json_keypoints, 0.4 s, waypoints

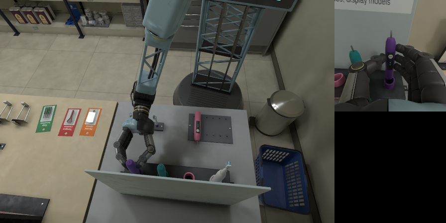R 887 -178 162, 97 23 -8, 23 -97 0, 19, tips 0 -22 175, 30 20 178, 0 21 178, -30 20 178. Camera 1021 13 803, -48 -19 -85, -32 95 -3
{"arm": {"points": [770.2, -205.9, 171.2, 882.1, -159.2, 161.9, 891.1, -197.1, 162.0], "thumb": [0.0, -21.7, 174.8], "index": [30.3, 20.2, 177.7], "middle": [0.0, 20.5, 178.0], "ring": [-30.3, 20.3, 177.6]}}

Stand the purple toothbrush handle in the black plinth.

{"arm": {"points": [767.0, -208.7, 159.3, 880.8, -169.8, 150.0, 886.2, -192.7, 149.9], "thumb": [0.0, -9.7, 170.8], "index": [30.3, 12.2, 175.2], "middle": [0.0, 11.6, 175.1], "ring": [-30.3, 14.3, 175.6]}}
